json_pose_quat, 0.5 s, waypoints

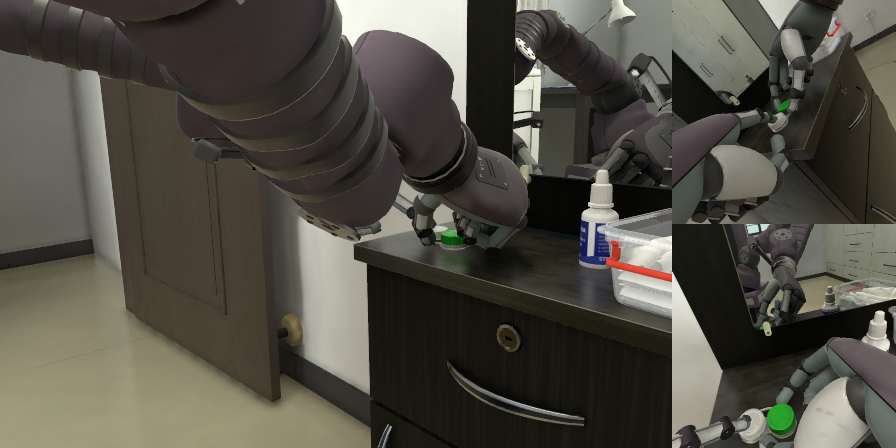R 680 -433 637, 52 48 -71, 69 -72 2, 18, tips 15 18 139, 15 66 140, 7 36 71, -9 35 61, -22 33 55. L 681 -304 597, 9 -29 -95, -31 90 -30, 0, tips 34 -88 106, 34 -147 122, 5 -32 67, -9 -30 61, -22 -30 56. Camera 92 -680 789, 81 54 -21, 55 -84 -4
{"right": {"position": [0.680, -0.433, 0.637], "rotation": [0.135, -0.856, -0.346, -0.360], "gripper": 0.018, "thumb": [0.015, 0.018, 0.139], "index": [0.015, 0.066, 0.140], "middle": [0.007, 0.036, 0.071], "ring": [-0.009, 0.035, 0.061], "little": [-0.022, 0.033, 0.055]}, "left": {"position": [0.681, -0.304, 0.597], "rotation": [0.023, -0.162, 0.975, -0.150], "gripper": 0.000, "thumb": [0.034, -0.088, 0.106], "index": [0.034, -0.147, 0.122], "middle": [0.005, -0.032, 0.067], "ring": [-0.009, -0.030, 0.061], "little": [-0.022, -0.030, 0.056]}}

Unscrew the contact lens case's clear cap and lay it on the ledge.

{"right": {"position": [0.681, -0.439, 0.637], "rotation": [0.131, -0.861, -0.334, -0.361], "thumb": [0.015, 0.017, 0.139], "middle": [0.007, 0.035, 0.076], "ring": [-0.009, 0.033, 0.067], "little": [-0.022, 0.032, 0.059]}, "left": {"position": [0.675, -0.297, 0.570], "rotation": [0.015, -0.157, 0.983, -0.094], "thumb": [0.035, -0.089, 0.106], "index": [0.027, -0.091, 0.146], "ring": [-0.008, -0.030, 0.062]}}
